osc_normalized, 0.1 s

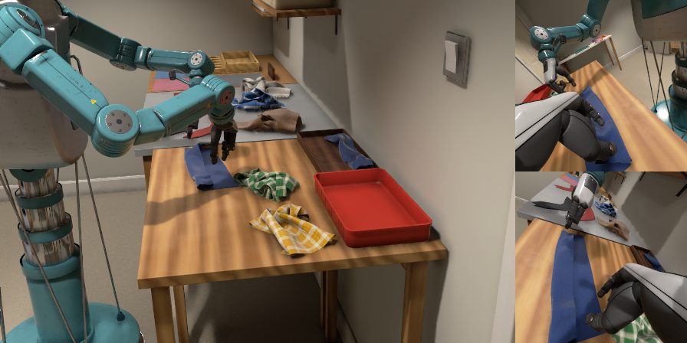R 501 -124 72, -23 -1 -97, 61 78 -15, 21, tips 15 22 124, 15 72 125, 7 44 74. L 439 127 75, -25 0 -97, 0 100 0, 21, tips 15 -21 125, 15 -72 125, 6 -43 74. Base. Camera 338 -1583 603, 17 92 -37, 98 -19 -3

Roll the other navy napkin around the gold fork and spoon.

[0.000, 0.000, 0.000, 0.012, -0.043, 0.094, 0.56, 0.000, 0.000, 0.000, 0.000, 0.000, 0.000, 0.000, 0.000, 0.000, 0.034, 0.000, -0.002, -0.001, -0.040, 0.013, 0.56, 0.000, 0.000, 0.000, 0.000, 0.000, 0.000, 0.000, 0.000, 0.000, 0.000, 0.000, 0.000]
